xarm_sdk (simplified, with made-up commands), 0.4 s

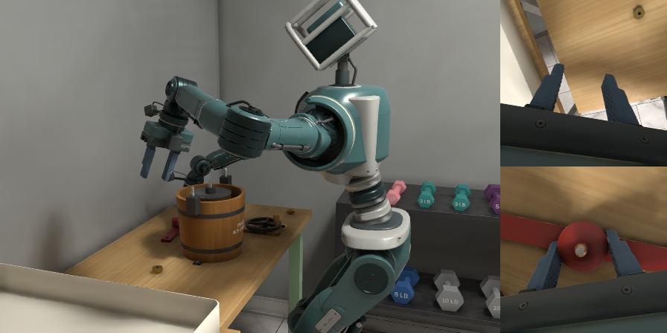R 604 -121 28, 32 21 -92, 53 -85 -1, 53. L 407 360 328, 32 12 -94, -52 -81 -28, 47. Base. Camera -225 1429 634, 33 -91 -23, -94 -34 -1
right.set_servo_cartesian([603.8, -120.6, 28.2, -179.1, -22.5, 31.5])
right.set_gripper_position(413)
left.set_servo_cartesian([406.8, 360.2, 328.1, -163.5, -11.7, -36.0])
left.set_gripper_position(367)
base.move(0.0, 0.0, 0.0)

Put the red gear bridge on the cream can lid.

right.set_servo_cartesian([617.0, -106.7, 96.8, -179.1, -22.3, 30.9])
right.set_gripper_position(338)
